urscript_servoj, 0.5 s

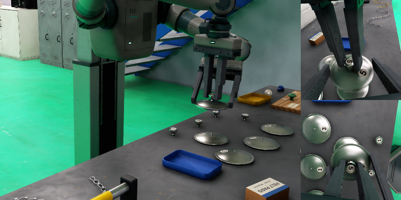R joints -65 140 59 85 110 -78 -48, 678 -320 135, -1 0 -100, -100 9 1, 25. L joints 71 0 -75 79 -118 41 7, 677 -318 116, 29 -82 -50, -94 -34 0, 97. Torso joints 654. Camera 1195 -1265 413, -60 76 -27, 78 63 4
servoj([-1.1429, 2.4397, 1.0288, 1.4800, 1.9217, -1.3606, -0.8310]) # right
rq_move(205) # right
servoj([1.2411, -0.0013, -1.3047, 1.3811, -2.0589, 0.7074, 0.1168]) # left
rq_move(61) # left
set_torso([0.654])

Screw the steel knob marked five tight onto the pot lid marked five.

servoj([-1.0592, 2.4811, 0.8722, 1.4879, 2.0159, -1.2641, 0.2609]) # right
rq_move(217) # right
servoj([1.2412, -0.0010, -1.3043, 1.3808, -2.0578, 0.7065, 0.1154]) # left
rq_move(80) # left
